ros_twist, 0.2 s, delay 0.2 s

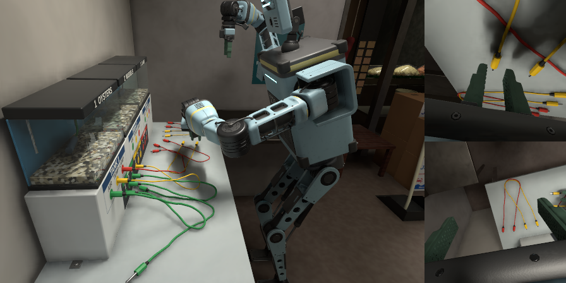R 295 -316 401, 0 0 -100, 0 100 0, 110. L 461 -39 48, -9 -48 -87, 98 -18 -1, 23. Base. Camera 479 1061 545, -8 -90 -42, -100 7 3

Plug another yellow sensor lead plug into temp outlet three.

right_twist: {linear: {x: 0.000, y: 0.000, z: 0.000}, angular: {x: 0.00, y: 0.00, z: 0.00}}
right_gripper: {position: 0.110}
left_twist: {linear: {x: -0.005, y: -0.021, z: -0.040}, angular: {x: 0.00, y: 0.00, z: 0.00}}
left_gripper: {position: 0.023}
cmd_vel: {linear: {x: 0.000, y: 0.000}, angular: {z: 0.00}}
